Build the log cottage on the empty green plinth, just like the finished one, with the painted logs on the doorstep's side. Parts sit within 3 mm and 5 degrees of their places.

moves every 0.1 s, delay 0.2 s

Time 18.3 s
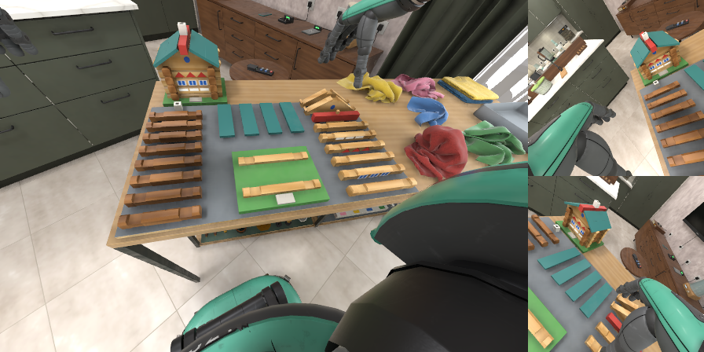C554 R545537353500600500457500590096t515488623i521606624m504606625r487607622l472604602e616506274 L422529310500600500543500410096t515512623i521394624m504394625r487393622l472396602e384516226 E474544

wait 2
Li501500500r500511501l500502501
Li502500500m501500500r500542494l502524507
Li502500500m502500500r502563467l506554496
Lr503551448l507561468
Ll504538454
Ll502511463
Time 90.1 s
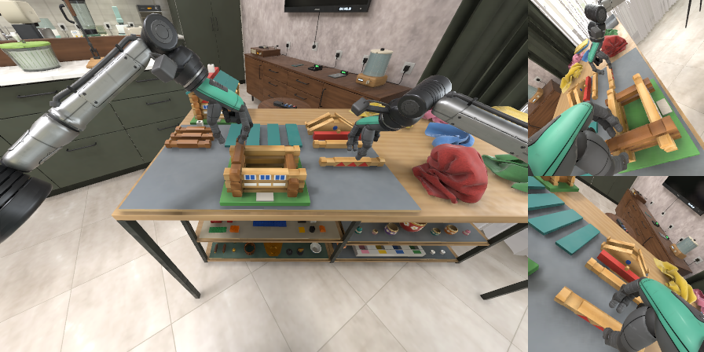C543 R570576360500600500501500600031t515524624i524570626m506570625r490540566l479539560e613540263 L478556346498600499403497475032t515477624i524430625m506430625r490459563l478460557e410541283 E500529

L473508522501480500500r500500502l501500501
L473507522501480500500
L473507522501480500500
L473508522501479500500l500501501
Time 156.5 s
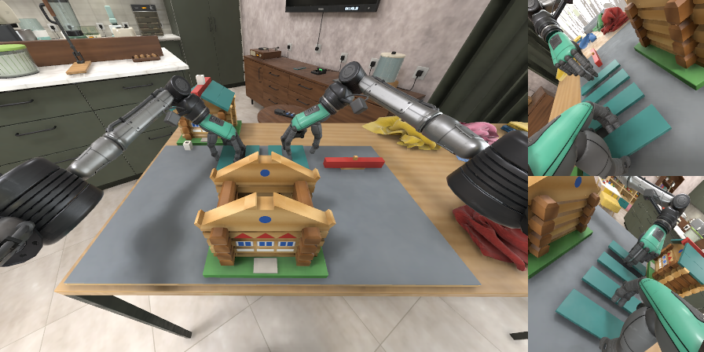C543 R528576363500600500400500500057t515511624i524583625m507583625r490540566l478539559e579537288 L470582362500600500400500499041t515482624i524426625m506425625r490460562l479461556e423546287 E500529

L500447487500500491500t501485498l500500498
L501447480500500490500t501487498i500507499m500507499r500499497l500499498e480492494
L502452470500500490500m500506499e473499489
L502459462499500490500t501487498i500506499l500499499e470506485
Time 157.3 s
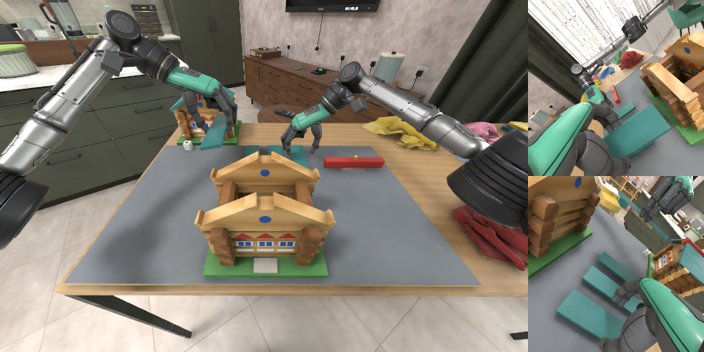C543 R528576363500600500400500500057t515511624i524583625m507583625r490540566l478539559e579537288 L472547345523597501403523499042t515483624i524425625m506425626r490459557l478459551e407544280 E500529

L506500442499501490500t501487498
L506502442499501489500t501486498e468515460
L506502444499500489500t501485498i499507499m500507498
L506503449499500491500
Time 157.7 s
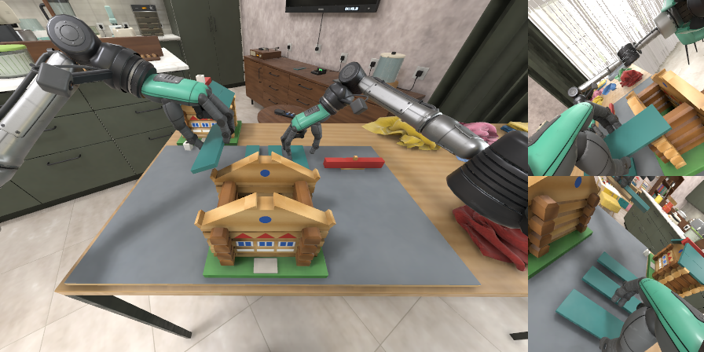C543 R528576363500600500400500500057t515511624i524583625m507583625r490540566l478539559e579537288 L475545319538593501407538500042t515483624i524425625m506425625r490457556l478459551e391554263 E500529

L507507462499501493500
L508510476499501495500t501486498
L506507489499500497500
L502503497
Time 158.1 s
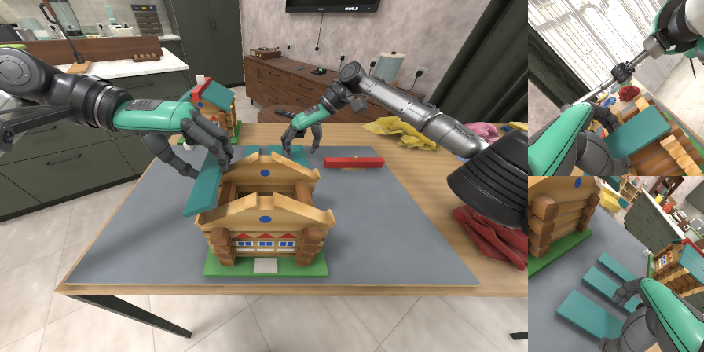C543 R528576363500600500400500500057t515511624i524583625m507583625r490540566l478539559e579537289 L478546301548588500412548500042t515483624i523425625m506425625r490457556l478459551e383557251 E500529

hold
Lt501487498i499506499m500506498
hold
R501504499 L501500499501500499500
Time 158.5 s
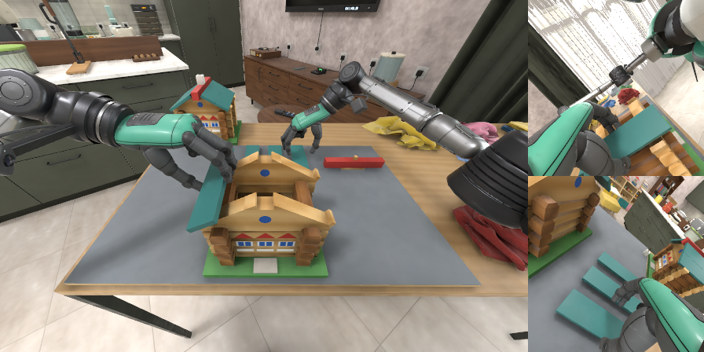C543 R528576363500600500400500500057t515511624i524583625m507583625r490540566l478539559e579537288 L479548300549587500413549499042t515483624i523425625m506425625r490457556l478459551e383557249 E500529

R503513499 L503502499502500499500t501486498
R504519499 L504504498502500500500i500507499
R502519499 L505506499
R500514500 L504506499
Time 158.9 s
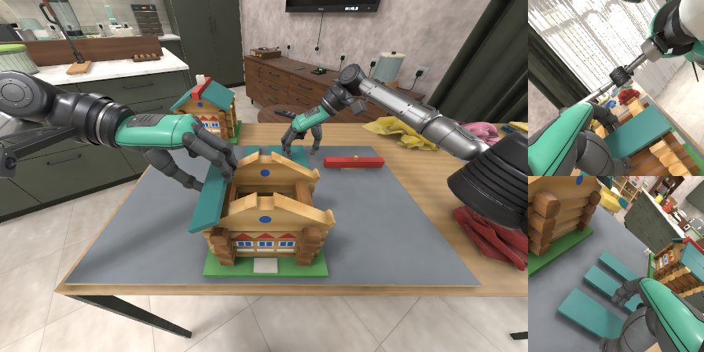C543 R529580363500600500400500500057t515511624i524583625m507583625r490540566l478539559e580539288 L480548299550587502413550500042t515483624i523425625m507425625r490457556l478459551e383557249 E500529

R500507500 L503505500
L502503500
L500502500
L499501499
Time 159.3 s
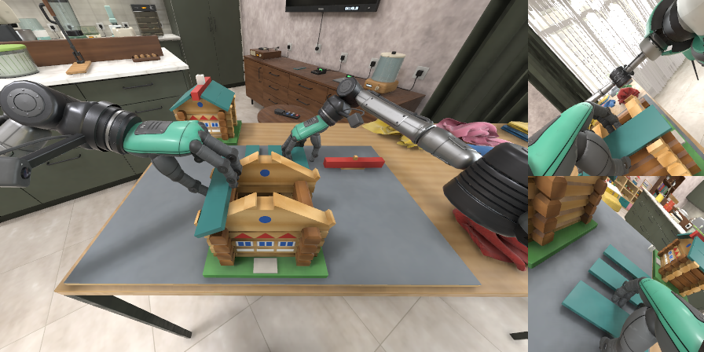C543 R529584363500600500400500500057t515511624i524583625m507583625r490540566l478539559e580541288 L481550299550587502413550500042t515483624i524425625m507425625r490457556l478459551e383558249 E500529

L498501499
L498501500
L499501500
hold
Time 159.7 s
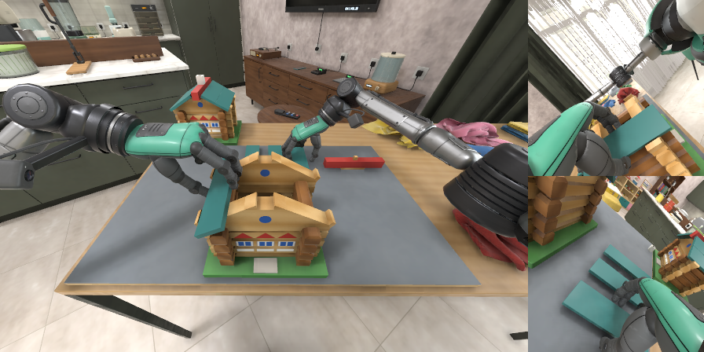C543 R529584363500600500400500500057t515511624i524583625m507583625r490540566l478539559e580541288 L480551299550587502413550500042t515483624i524425625m507425625r490457556l478459551e383558248 E500529

hold
R500500500t500505500i500495500m499495500 Lt501493499i500503499m500503499
R500501500 L501501500t501500500i500500501m500501500
Rt500505500i500495500m500495500 Lt500501500i500499500m500499500
R500501499t500504500i500495500m500495500 L500500500t500502500i500499500m500498500
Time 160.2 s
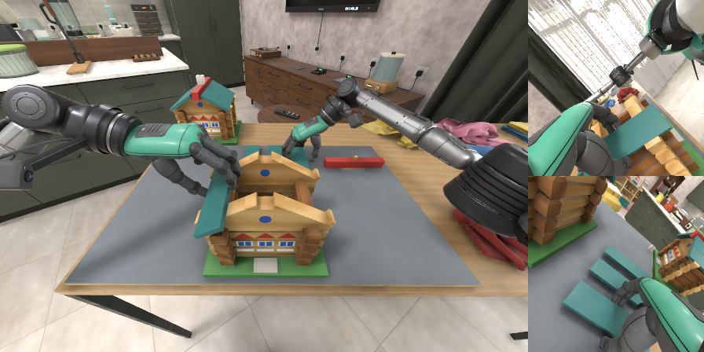C543 R530584363500600500400500500053t515513624i524580625m506581625r490540566l478539559e580541288 L480551299550587502413550500043t515483624i524425625m507425625r490457556l478459551e383558248 E500529

Rt500504500i500495500m500495500 L499499500t500502500i500498500m500498500
R500499500t500499500 L498496500t500503500i500497500m500497500
Rt501511499i500496500m500496499r500500499l501500499 L494489501t500504500i500494500m500494500r500502504l500500502
R500498500t502524495i499491498m500491497r500500497l501500497 L488481505500500502500r500501503l500501503
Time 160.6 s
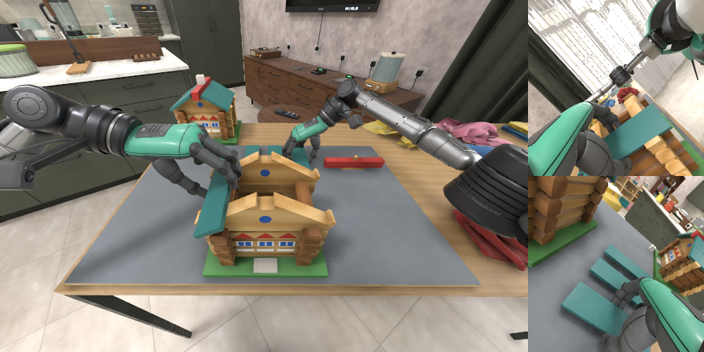C543 R529585362500600500400500500045t515516624i524576625m506576626r490540566l478539559e580541288 L480551299550587502413550500048t516486624i524423626m507423625r490457556l478459551e383558248 E500529

R500497499t503531492i499488498m500488496 L481478518500500505500r500502507l501502506
R500494500t502525494i499489498m500489497r500500497l501500497 L478482532500500508500
R500486500t501523495i499487498m499487497r500500497l501501498 L481494545500500509500r500500504l500500503e516490532
R500475499500500502500t501520496i499488498m499489497l501501498 L487506551499500510500r500500502l500500502
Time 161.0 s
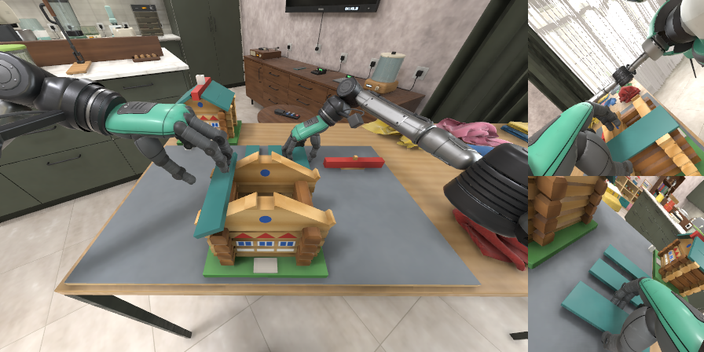C543 R529584362500600500400500500041t515519624i524575625m507575625r490540563l479539557e580541288 L474544304546589502411546500056t515489624i524418626m507417625r490459561l479460556e383556251 E500529

R500461496500500505500t501517497i499491499m500490498r500500497l500500498 L495515554499500510500r500500502l500500502
R501451493500500508500t501514498i499492499m500492498l500500498e511485496 L503517554500500511500
R501447487500500509500t501512498i499494499m500493498r500501497l500500498e517485493 L513517554501500511500
R500447480500500510500t501511498i499495499m500495498l500501498e523488489 L521516552501500511500r500501501
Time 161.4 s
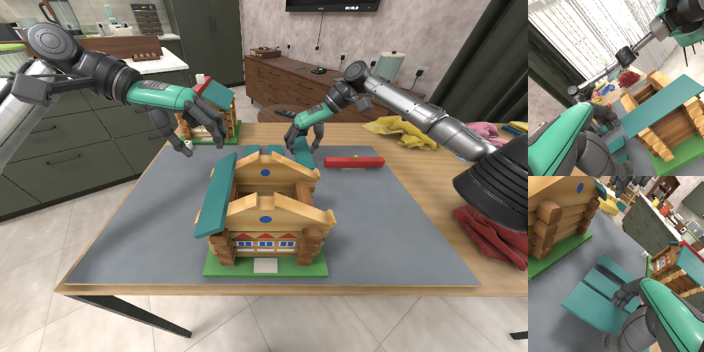C543 R529572361496600500400496500042t515518624i524575626m506575626r490540560l479540554e581538287 L469547324534594500406534500057t515489624i524417626m507417625r490459565l478461559e392553265 E500529

R499452470500500510500t501509499m500495499r500501498 L528517550501500510500
R498458461500500510500i500496499r499501498l500501499 L531518548501499510500
R497469452499500510500t501513498i500494499m500494499l500501499 L533524544501499511500
R496479447499500511500t501515497r499501499 L531530539501500511500
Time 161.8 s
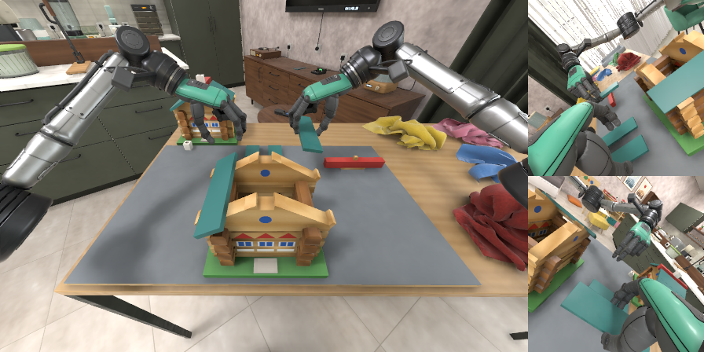C543 R528550350481598501402481500043t515517624i523575625m507575625r490541557l479541552e594533281 L479555348519598499402519500057t515489624i524417626m507417625r490460566l478461559e413546283 E500529

R495488444499500511500i499494499m500493498r500502499e539510466 L525538530501500510500
R495495442500499511500e538511461 L517542521501500509500
R495500440499499511500t500514498i499493499e535509459 L509538511501499507500
R495501441499500511500e532507456 L505528505501499505500
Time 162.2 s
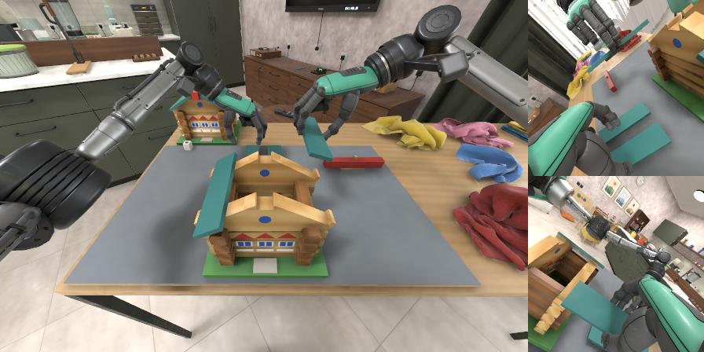C543 R526544329467594501406467500042t515518624i524575625m507575625r490543556l478542551e609537268 L488569361504600499400504500057t515489624i524417626m507417625r490460566l478461559e431541290 E500529

R495502444499500510500 L502516501
R494502450500500509500 L501505501501500501500
R493507462499499507500
R493509476499499505500 L500499500
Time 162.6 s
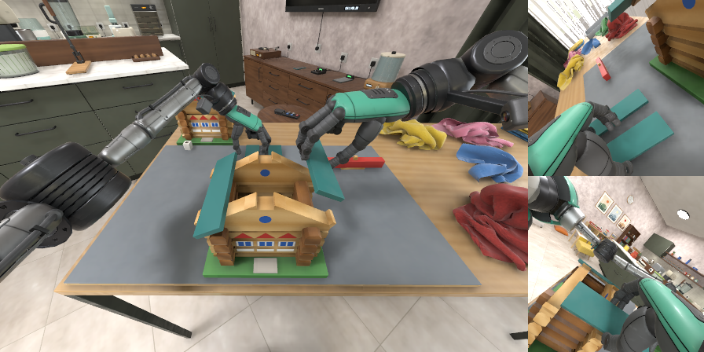C543 R524544309456590501410456500042t515517624i524575625m507575625r490543556l478542551e619539255 L489577362500600499400500500057t515489624i524417626m507417625r490460566l478461559e434543290 E500529

R495507489499500503500
R498503497
hold
R500500500
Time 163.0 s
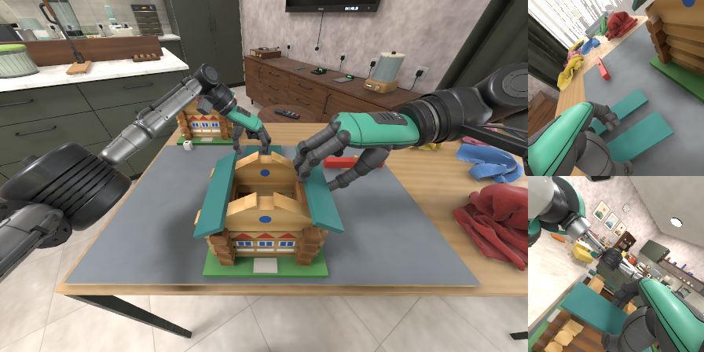C543 R522547300451587501413451500042t515517624i524575625m507575625r490543556l478542551e623539246 L489577362500600500400500500057t515489624i524417626m507417625r490460566l478461559e434543290 E500529

hold
R499501500 L500504500
R498503500 L501512500
R497505500 L501517499
R496506500 L501517499500501501500
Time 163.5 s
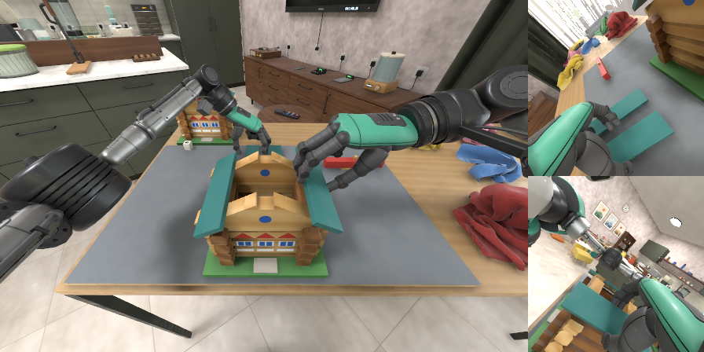C543 R521548300451587500413451500042t515517624i524575625m507575625r490543556l478542551e623539246 L489579362500600500400500500057t515489624i524417626m507417625r490460566l478461559e434544290 E500529

R496506500 L500512500
R497505500
R499503499
R500502499t502514498i500494499m499494498
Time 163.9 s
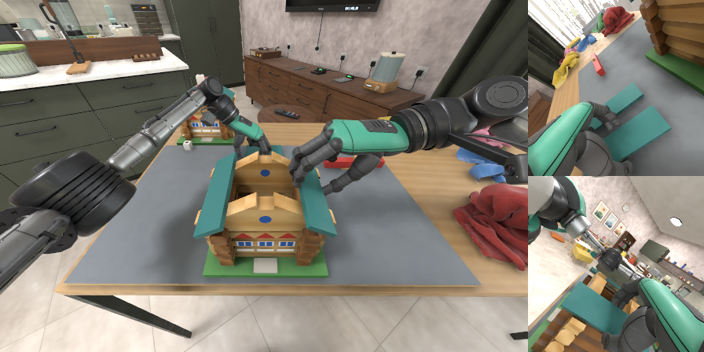C543 R520550300451587500413451500042t515517624i524575625m507575625r490543556l478542551e623540247 L490584362499600500400499501057t515489624i524417626m507417625r490460566l478461559e435546290 E500529

R501501499
R502501500
L500500500
Rt501515497i499493499m500493498
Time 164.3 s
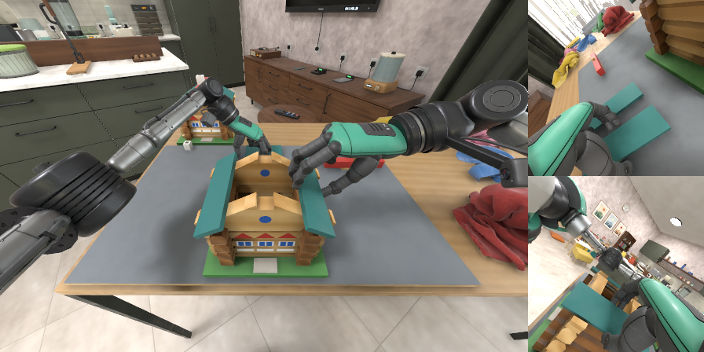C543 R520551300450587500413450500042t515517624i524575625m506575625r490543556l478542551e623540246 L490584362499600500400499501057t515489624i524417626m507417625r490460566l478461559e435546290 E500529

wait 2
R500501500t500508499i500496499m500496499 L500500500t500495500i500505500m500505500
Rt500500501i501500500m499500500 L500501500
Rt500499500i500501500m500501500 Lt499495500i500505500m500505500
R500500500t500498500i500502500m500502500 L500501499t499496500i500505500m500505500
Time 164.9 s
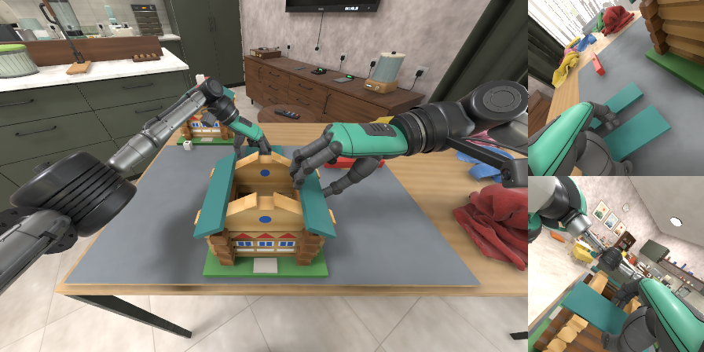C543 R520551300450587500413450500043t515517624i524575625m506575625r490543556l478542551e623540246 L490584362499600500400499501052t516487624i524420626m507420625r490460566l478461559e435546290 E500529

R500499500t500498500i500502500m500502500 Lt500496500m500505500
R501497499t500497500i500503500m500503500 L500499500t500501500i500501500m499500500
R505489499t500495500i500505500m500505500r500498504l500500502 Lt501488498i499505499m499504499r500499499l501500499
R511481500500500499500t500496500m500505500r500499503l500499503 L499498500t502477495i499511498m499510497r500500497l500500497
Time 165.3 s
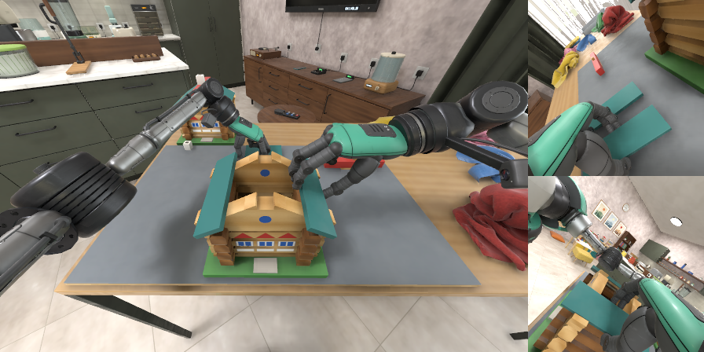C543 R521551300451587500413451500048t515514625i524578625m506578625r490543556l478542551e623540246 L490584362499600500400499501045t515484625i524424626m507424625r490460566l478461559e435546290 E500529

R518471505499500496500t500498500r500498507l501498506 L500497499t502471493i498514497m500513496l501500497
R523467512499500493500r500500504e497489510 L500494499t502476494i499513497m500512496r500500497
R523479526500500491500r500500504l500500503 L500486500500500499500t502477495i499514497m500512497r500500497l501499498
R519496539500500491500r500500502l500500502 L499476500500500498500t501479496i499512498m500511498l500500498
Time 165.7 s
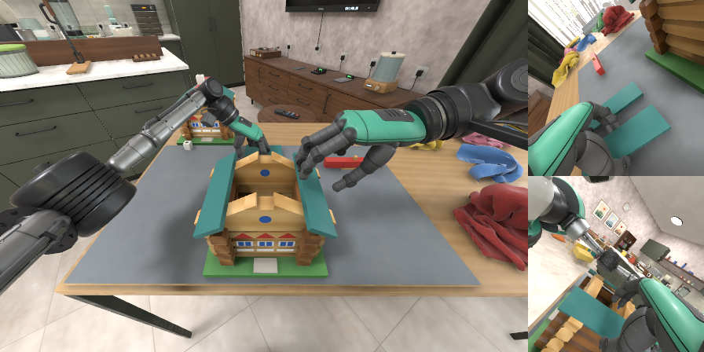C543 R526543301453588500412453501057t515511625i524582625m506583625r490541561l479540555e623537247 L490584362499600500400499501041t515481624i524425625m506425625r490460563l479460556e435546290 E500529

R512514547500500491500r500500502l500500502 L499463498500500495500t501481496i499511498m500510498r500500497l500500498e492486501
R505523548500500491500l501499502 L499455496500500493500t501483497i499509499m500508498r500500497l500500498
R498528547501500491500r500499501 L498449492500500492500t501486498i499508499m500507498l500499498
R492529546501500491500r500499501e473502535 L498447488500500491500t501488498i499507499m499506498r500499498l500499498
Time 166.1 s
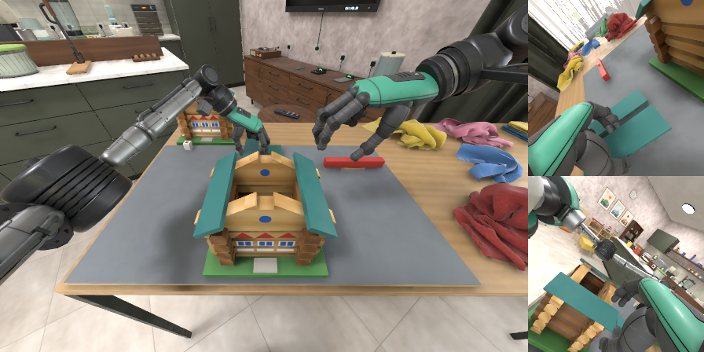C543 R533542317465593499407465501057t515511625i524582625m506583625r490541564l478540559e616538259 L490573361503600500400503501042t515482624i524425625m507425625r490460560l479460554e432541290 E500529

R485528545501500490500r500499501e469498536 L499448482500500491500t501489499i499506499m499505499r500499498l500499498
R479527544501500490500 L499450477499500491500t501490499
R474527542501500491500 L499456469499500491500r499499499l500499499
R470526541501500491500 L499462462499500490500t501488498
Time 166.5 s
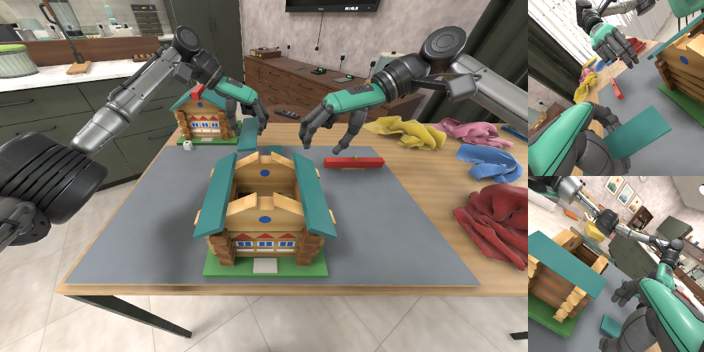C543 R531553333475597499403475500057t515511625i524582625m506583625r490540565l479539559e608539270 L490554357514599501401514501042t515483624i524425626m506425625r490459558l478459552e427539289 E500529

R468525540501500491500 L500473454499500490500r500498499e466516485
R467525538501500491500 L500482448499500491500e465519482
R470527534502500491500 L500491445499500491500e464523478
R474529529502500492500 L500497444499500491500t501487498e466525475
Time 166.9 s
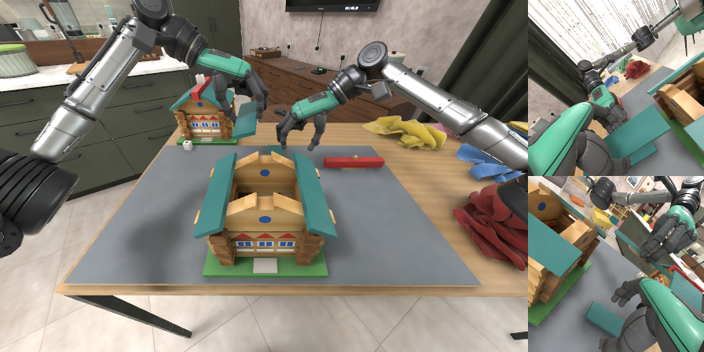C543 R519564352489599498401489500057t515511625i524582625m506583625r490540566l479539559e584537286 L490538340528596500404528500043t515483624i524425625m506425625r490458556l478458551e413544283 E500529

R482526520502500494500 L500500444499500490500m500506498r499499500e468524472
R490521511501500496500 L501501444500501490500
R496513504 L501502447500501491500
L502503452499501492500
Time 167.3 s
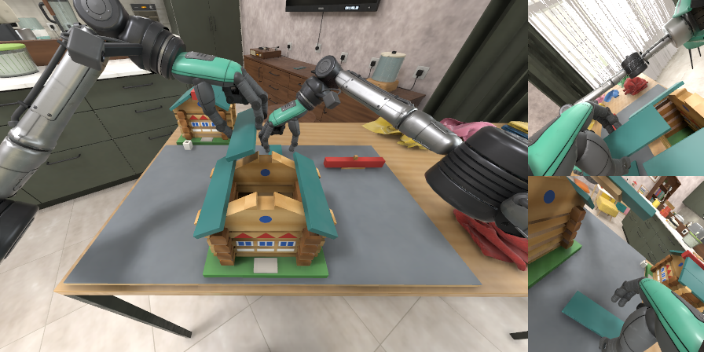C543 R511574361498600499400498500057t515511625i524582625m506583625r490540566l479539559e571536290 L490536320538593500407538500042t515483624i524425625m506425625r490457556l478458551e403551275 E500529

R500501500501500500500 L504506466499500494500
R500500500 L505509479499500496500t501486498i499507499
L504507490
hold
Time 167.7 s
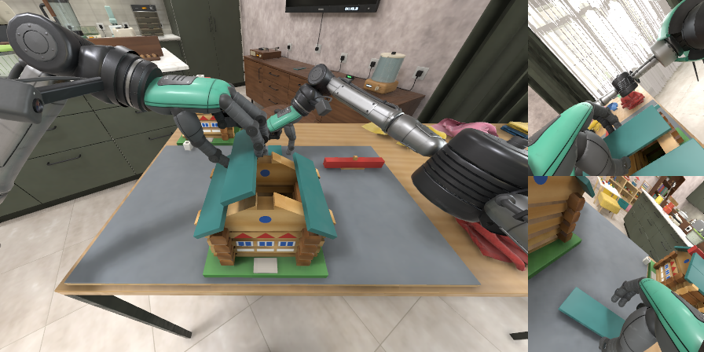C543 R510577363500600500400500500057t515511625i524582625m506583625r490540566l479539559e568537291 L492538301548588501412548500042t515483624i524425625m506425625r490457556l478458551e393559264 E500529

Li500507499
hold
L500500500500500499500
hold
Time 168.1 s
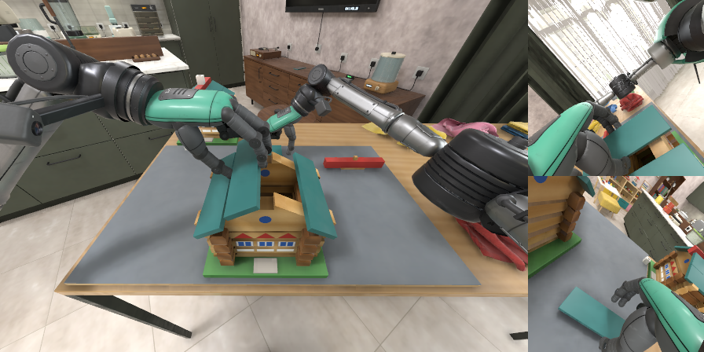C543 R510577363500600500400500500057t515511625i524582625m506583625r490540566l479539559e568537291 L492540299549587500413549500042t515483624i524425625m506425625r490457556l478458551e393559263 E500529

hold
hold
R500508499 L502501499
R499515499 L504503499500500501500
R499519500 L505505499t500487498
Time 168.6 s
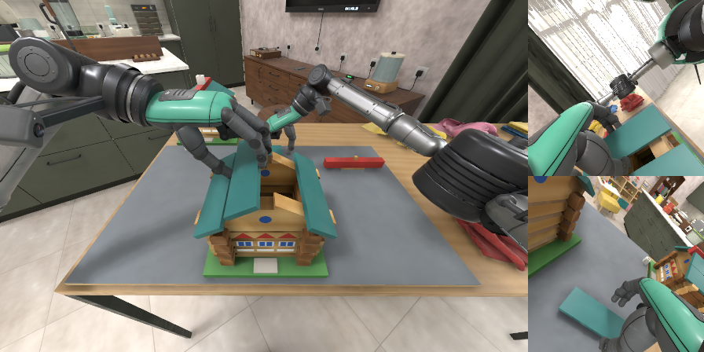C543 R510577363500600500400500500057t515511625i524582625m506583625r490540566l479539559e568537291 L492540299550587500413550500042t515483624i524425626m506425625r490457556l478458551e393559262 E500529

R499516500 L505505500
R500510500500501500500 L504505499
L503504499
hold
